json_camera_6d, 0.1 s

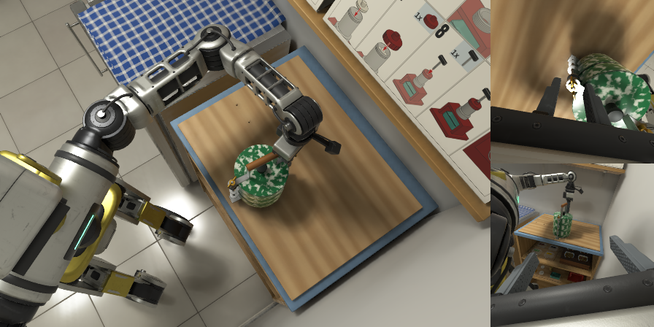R -359 397 650, 72 -60 35, 68 48 -56, 110. L 115 -28 930, 0 32 95, -65 72 -24, 36. Base. Camera 1055, 0 -32 -95
{"right": {"position": [-0.359, 0.397, 0.650], "rotation": [-0.164, -0.638, -0.752, 0.677, 0.482, -0.556], "gripper": 0.110}, "left": {"position": [0.115, -0.028, 0.930], "rotation": [0.757, 0.618, -0.210, -0.653, 0.719, -0.238], "gripper": 0.036}, "base": [0.000, 0.000, 0.000]}

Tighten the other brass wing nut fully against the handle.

{"right": {"position": [-0.359, 0.397, 0.650], "rotation": [-0.164, -0.638, -0.752, 0.677, 0.482, -0.556], "gripper": 0.110}, "left": {"position": [0.115, -0.028, 0.930], "rotation": [0.758, 0.618, -0.210, -0.653, 0.719, -0.238], "gripper": 0.000}, "base": [0.000, 0.000, 0.000]}
